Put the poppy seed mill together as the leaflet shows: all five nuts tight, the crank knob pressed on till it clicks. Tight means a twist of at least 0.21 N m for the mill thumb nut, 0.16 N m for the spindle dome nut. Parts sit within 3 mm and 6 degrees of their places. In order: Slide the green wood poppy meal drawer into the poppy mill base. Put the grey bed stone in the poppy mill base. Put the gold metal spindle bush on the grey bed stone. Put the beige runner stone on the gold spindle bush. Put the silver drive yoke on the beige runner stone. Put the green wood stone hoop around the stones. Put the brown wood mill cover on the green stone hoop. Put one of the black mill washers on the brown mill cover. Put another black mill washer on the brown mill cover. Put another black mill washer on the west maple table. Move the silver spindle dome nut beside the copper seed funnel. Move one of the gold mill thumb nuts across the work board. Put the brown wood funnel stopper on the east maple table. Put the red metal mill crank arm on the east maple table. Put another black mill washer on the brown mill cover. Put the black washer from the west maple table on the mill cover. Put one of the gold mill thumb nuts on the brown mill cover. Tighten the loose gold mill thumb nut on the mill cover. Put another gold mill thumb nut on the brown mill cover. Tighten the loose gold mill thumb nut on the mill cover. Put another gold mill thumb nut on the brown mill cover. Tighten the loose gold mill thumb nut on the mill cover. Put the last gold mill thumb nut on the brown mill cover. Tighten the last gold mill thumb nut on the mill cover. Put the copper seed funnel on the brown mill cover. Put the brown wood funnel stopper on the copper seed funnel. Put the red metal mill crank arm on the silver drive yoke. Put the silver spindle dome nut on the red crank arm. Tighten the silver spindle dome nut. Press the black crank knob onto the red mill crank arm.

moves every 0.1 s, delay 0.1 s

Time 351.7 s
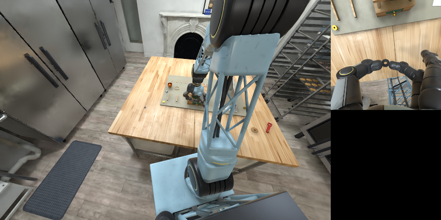C550 R553659405506599509593498463014t500480658i530600673m500517660r470605672e537510317

R477499498500495500500 B502500478
R478500498500495500500 B502500479
R479500497500496501500 B503500480
R478500496500496501500 B503500480
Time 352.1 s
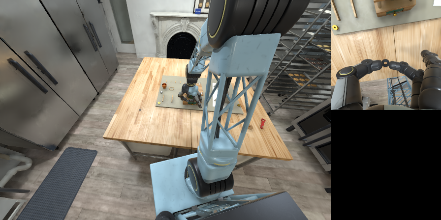C550 R543659404505599509595498470014t500480658i530600673m500517660r470605672e535510316

R479500497500496500500 B502500479
R480500496500496500500 B502500480
R480500496500496500500 B502500481
R480500496500496500500 B502500482
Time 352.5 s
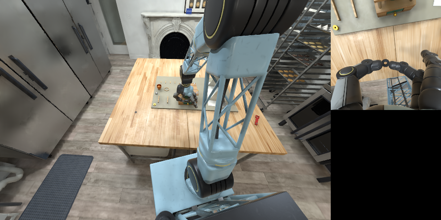C550 R534659403505599510597498475014t500480658i530600673m500517660r470605672e533509314

R481500496500496500500 B502500482
R481500495500496500500 B502500482
R482500496500496500500 B502500482
R483500495500496501500 B502500483
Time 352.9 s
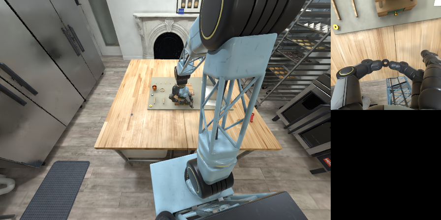C550 R526659401504599510598498481014t500480658i530600673m500517660r470605672e531509313

R483499495500497501500 B502500484
R483499495500497500500 B502500485
R484500495500497500500 B502500485
R485500495500497500500 B502500485
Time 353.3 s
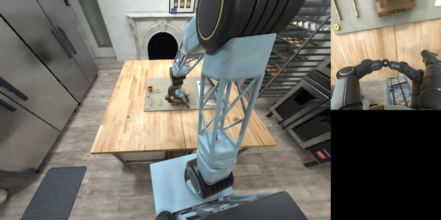C550 R519659399503599510599498486014t500480658i530600673m500517660r470605672e529509312

R486500495500497500500 B502500486
R486500495500497500500 B502500487
R486500495500497500500 B502500487
R487500495500497500500 B501500487
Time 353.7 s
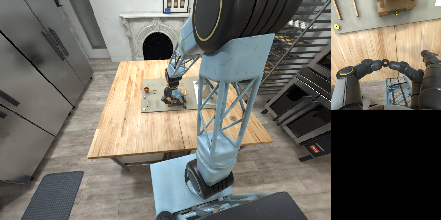C550 R512659397503599510600498490014t500480658i530600673m500517660r470605672e528509311

R488500495499497501500 B501500488
R488500495499497501500 B501500489
R489500496500498500500 B501500490
R489500496500498500500 B501500490
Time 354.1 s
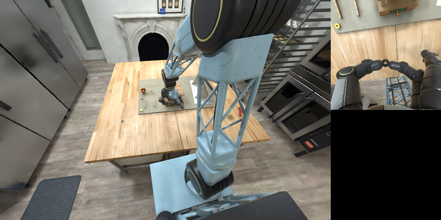C550 R507659395502599510600498495014t500480658i530600673m500517660r470605672e527509310

R490499495500498500500 B501500490
R491500496500498500500 B501500491
R491500497500498500500 B501500492
R491500497500498500500 B501500493
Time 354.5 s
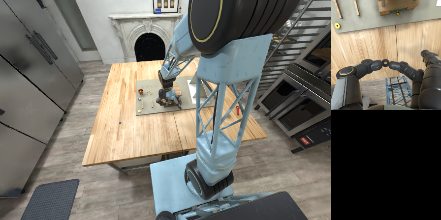C550 R503659393502599510600498498014t500480658i530600673m500517660r470605672e526508309

R492500497500498500500 B501500493
R494500496 B501500494
R495500497500499500500 B501500494
R494500497500499500500 B501500495
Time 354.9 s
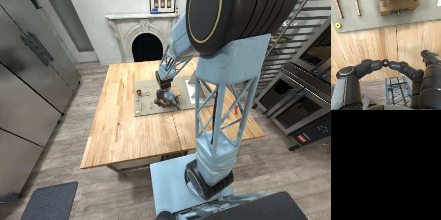C550 R499659392502599510600498500014t500480658i530600673m500517660r470605672e525508308

R494500498500498500500 B500500496
R495500498 B500500497
R496500498 B500500497
R497500498
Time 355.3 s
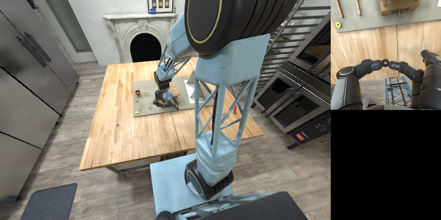C550 R497659391502599510600498502014t500480658i530600673m500517660r470605672e525508308

R498500499 B501500498
R498499499500499500500
R498500500
R498500499
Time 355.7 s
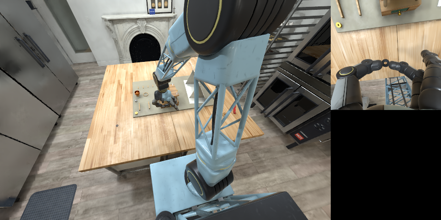C550 R496659390502599510600498503014t500480658i530600673m500517660r470605672e524508308

hold
hold
R500500500
hold
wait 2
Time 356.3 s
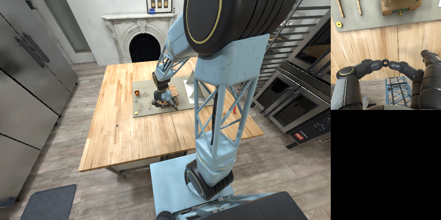C550 R495659390502599510600498503014t500480658i530600673m500517660r470605672e524508308

R505501508500496500500
R511502518500491500500
R517504530500485500500
R522504538500480500500
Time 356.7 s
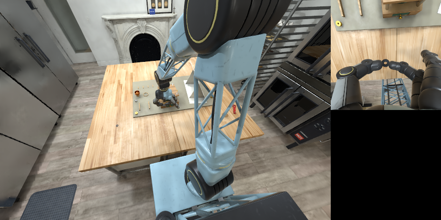C550 R498660395501599510599498512014t500480658i530600673m500517660r470605672e525509310

R525505542500478500500
R526505544500477501500
R527505545500477501500
R527505545501477500500
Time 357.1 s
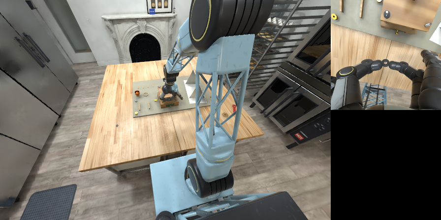C550 R508662413498600509590498544014t500480658i530600673m500517660r470605672e529513323

R526505545501477500500
R526505544501477501500
R525506543501478501500
R524507541501479500500
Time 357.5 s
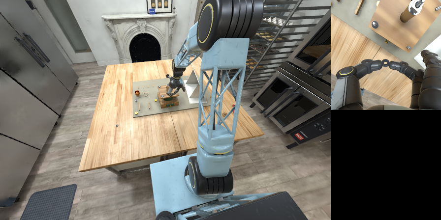C550 R519664432494599508570498572014t500480658i530600673m500517660r470605672e537520337

R522508538501480500500
R520509534500482500500
R516510525500487500500
R509510516501492500500
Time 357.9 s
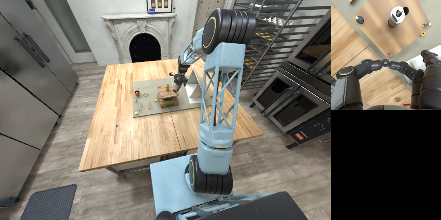C550 R528667447492600506547499588014t500480658i530600673m500517660r470605672e546529350

R503506507501496500500
R501502502
hold
hold
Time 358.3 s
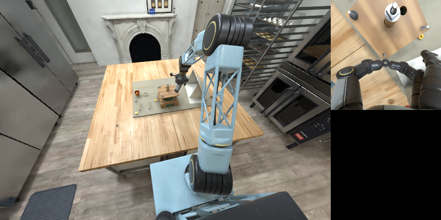C550 R530670450492599506542498591014t500480658i530600673m500517660r470605672e548533354

hold
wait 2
R496507500
R493514500
R494515501
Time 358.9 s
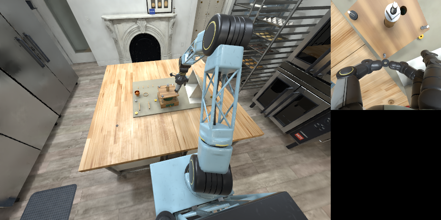C550 R529671450492599506542498591014t500480658i530600673m500517660r470605672e548533355

R497512501
R500508500
R500507499
R500504500
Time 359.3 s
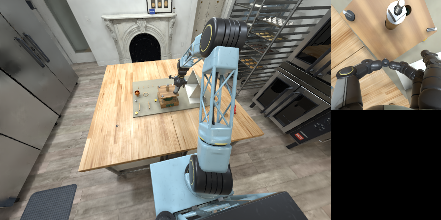C550 R527676451492599506542498591014t500480658i530600673m500517660r470605672e547536358

R500502500
hold
hold
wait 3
R500504500
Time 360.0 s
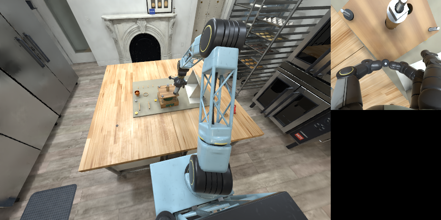C550 R527677450492599506542498591014t500480658i530600673m500517660r470605672e547536358

R500509500
R500511500
R500508500
R500504500
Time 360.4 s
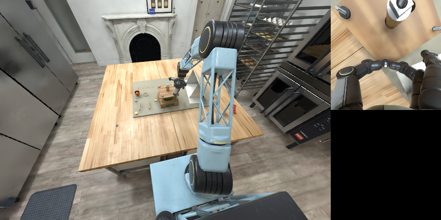C550 R527681450492599506542498591014t500480658i530600673m500517660r470605672e547538359

hold
hold
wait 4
Rt500502499m500498499
Rt500499500m500499500
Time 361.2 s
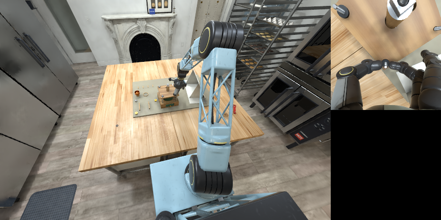C550 R527681451492599506542498591014t500480658i530600673m500517660r470605672e547538360

Rm500501500
hold
Rt500498500i500503498m500503500r500502498
Rt500495500i500513493m500506500r500511493
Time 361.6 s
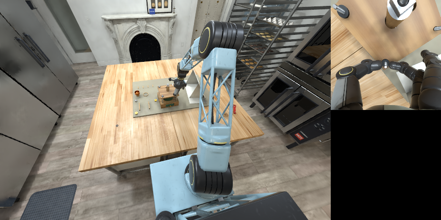C550 R527681451492599506542498591016t500479658i530600673m500518660r470605672e547538360

Rt500493500i500515491m500508500r500514490
Ri500514491r500513491
Ri500512491r500509493
Ri500510493r500508493
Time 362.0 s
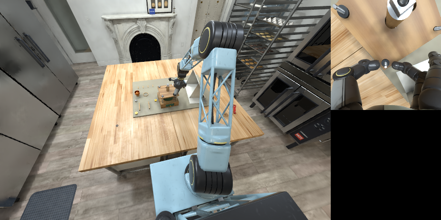C550 R527681451492599506542498591029t500473658i530616664m500525660r470618663e547538360

hold
Ri500503498
Rr500503497
hold
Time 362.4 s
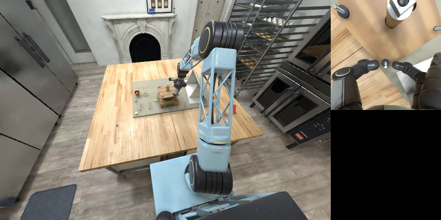C550 R527681451492599506542498591031t500472658i530623658m500526660r470622659e547538360

hold
R500489499e504495495
R500477499
R501462500r500504496
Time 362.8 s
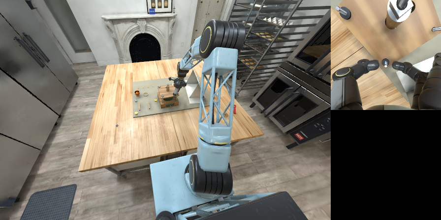C550 R527679450492599506542498591031t500471658i530624657m500526660r470622659e548537359

R499453500
R497446499500501500500
R493446496
R483451492499504500500
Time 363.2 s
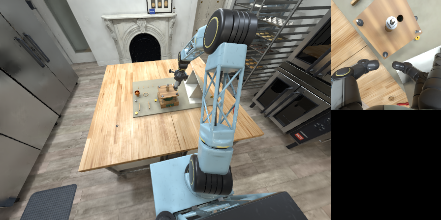C550 R527659450492599507543497590031t500472658i530624657m500526660r470622659e547530351

R471460487499507500500
R460478482499510499500
R453494478498511499500
R451509478498512499500
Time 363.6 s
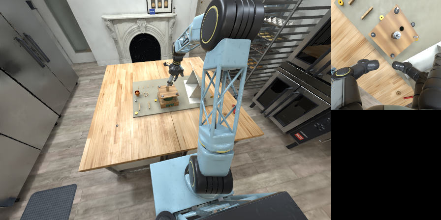C550 R514645444493600507553498585031t500472658i530624657m500526660r470622659e541522341

R452517478499512499500
R453520478499511499500
R453521478499511500500e478503500
R453522479499511500500e478504501
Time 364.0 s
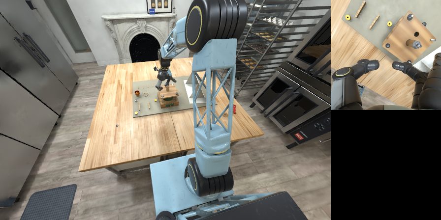C550 R493652435495600506567498574031t500472658i530624657m500526660r470622659e530521338

R453521479499511500500e475505501
R452520478499511499500e472506500
R453521477499512499500
R453521478499512500500
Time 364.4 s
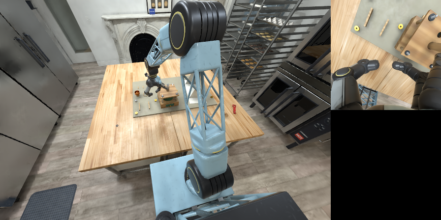C550 R473660426498600505579499562031t500472658i530624657m500526660r470622659e519524339

R453521478499511500500
R453520478500511500500
R453521478500511500500
R454521478499511500500
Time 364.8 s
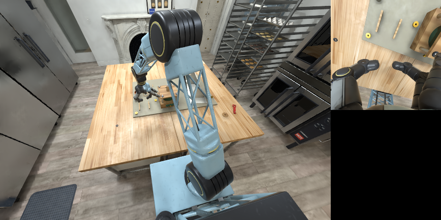C550 R453669416499600505588499547031t500472658i530624657m500526660r470622659e506527338

R454521478499511500500
R453521479499511500500
R453520478499512500500
R453521478499512500500
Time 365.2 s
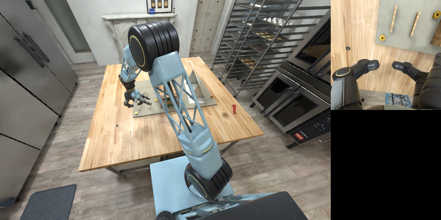C550 R434678407500600503595499531031t500472658i530624657m500526660r470622659e491533338

R454521478500511500500e468518496
R454521478499511500500
R454520478499511501500
R454521479499511501500
